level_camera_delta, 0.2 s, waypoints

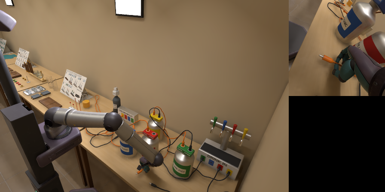R 13 1006 771, 0 100 0, -51 0 86, 0, tips 18 35 106, 19 51 107, 6 45 63, -10 42 56, -22 41 51. Base. Camera 1809, 1 49 87, 100 -1 0

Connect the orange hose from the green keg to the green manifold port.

R505475500500500500501t501515491i503485489m500500500r500500500l501499501 B500500500
